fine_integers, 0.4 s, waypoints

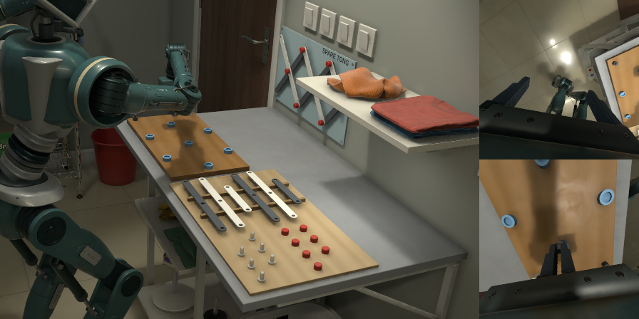R 538 22 84, 0 -1 -100, -91 42 0, 8. L 331 358 253, 0 0 -100, 42 -91 0, 110. Base. Camera -916 -1443 862, 71 57 -42, 65 -76 7
53779,2231,8395,16942,-26434,102,846,33061,35847,25272,-30652,-6809,-32,11000,0,0,0

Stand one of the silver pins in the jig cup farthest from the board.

54506,4303,7122,17036,-26544,-159,0,33040,35845,25371,-30662,-6810,-33,11000,-37,-24,-1
